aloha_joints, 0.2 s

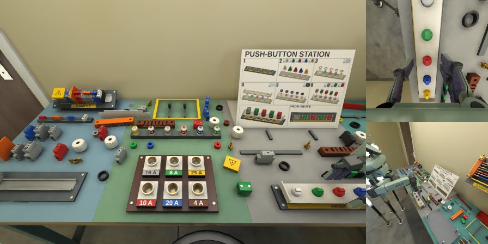R joints 97 103 -78 109 -73 96 -97, 570 -293 60, 0 1 -100, 93 37 0, 63. Torso joints 569. Base. Camera 232 31 483, 67 27 -69, 38 -93 0
[1.697, 1.801, -1.366, 1.910, -1.279, 1.681, -1.700, 0.52, 0.569, 0.000, 0.000, 0.000]

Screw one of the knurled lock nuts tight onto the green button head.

[1.686, 1.851, -1.319, 1.875, -1.219, 1.716, -1.637, 0.33, 0.569, 0.000, 0.000, 0.000]
